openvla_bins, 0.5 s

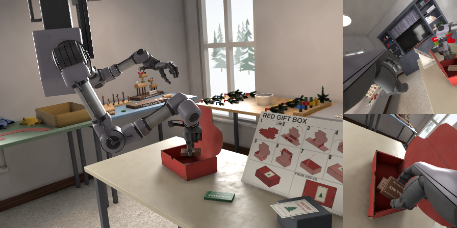R 82 156 1442, 8 97 23, 8 -24 97, 50, tips 15 11 124, 23 76 125, 5 76 126, -12 42 56, -28 39 51. L 4 -196 1849, 49 84 -21, -54 49 69, 45, tips 15 -17 124, 23 -77 125, 5 -77 125, -11 -40 66, -27 -37 59. Base. Camera 1366, -9 -97 -23

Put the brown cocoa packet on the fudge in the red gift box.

130 170 164 127 121 127 93 128 128 128 128 128 128 128 128 128 128 128 128 128 128 128 128 128 128 128 128 128 120 128 128 128 128 128 128 128 128 128 128 128 128 128 128 128 128 128 128
